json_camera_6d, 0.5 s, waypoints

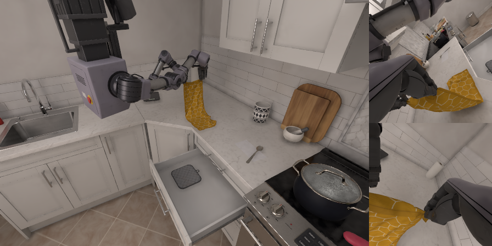R 131 -358 1409, 8 77 63, -4 -63 77, 0, tips 14 39 125, 21 50 126, 5 52 125, -11 47 122, -28 48 109. L -8 -317 1353, 36 79 49, -66 -16 74, 0, tips 14 -39 126, 20 -47 124, 5 -50 127, -11 -47 122, -28 -48 109. Base. Camera 1052, -3 -84 -53
{"right": {"position": [0.131, -0.358, 1.409], "rotation": [-0.996, 0.092, 0.020, -0.043, -0.632, 0.774], "gripper": 0.000, "thumb": [0.014, 0.039, 0.125], "index": [0.021, 0.050, 0.126], "middle": [0.005, 0.052, 0.125], "ring": [-0.011, 0.047, 0.122], "little": [-0.028, 0.048, 0.109]}, "left": {"position": [-0.008, -0.317, 1.353], "rotation": [-0.663, 0.588, -0.464, -0.657, -0.160, 0.736], "gripper": 0.000, "thumb": [0.014, -0.039, 0.126], "index": [0.020, -0.047, 0.124], "middle": [0.005, -0.050, 0.127], "ring": [-0.011, -0.047, 0.122], "little": [-0.028, -0.048, 0.109]}, "base": [0.000, 0.000, 0.000]}

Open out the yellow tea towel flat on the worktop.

{"right": {"position": [0.132, -0.357, 1.408], "rotation": [-0.996, 0.092, 0.020, -0.043, -0.632, 0.774], "gripper": 0.000, "thumb": [0.018, 0.060, 0.116], "index": [0.020, 0.038, 0.120], "middle": [0.005, 0.046, 0.123], "ring": [-0.010, 0.047, 0.122], "little": [-0.029, 0.049, 0.109]}, "left": {"position": [-0.008, -0.316, 1.352], "rotation": [-0.663, 0.588, -0.464, -0.658, -0.160, 0.736], "gripper": 0.000, "thumb": [0.016, -0.055, 0.121], "index": [0.020, -0.042, 0.122], "middle": [0.005, -0.044, 0.124], "ring": [-0.011, -0.047, 0.122], "little": [-0.028, -0.049, 0.109]}, "base": [-0.001, -0.003, 0.000]}
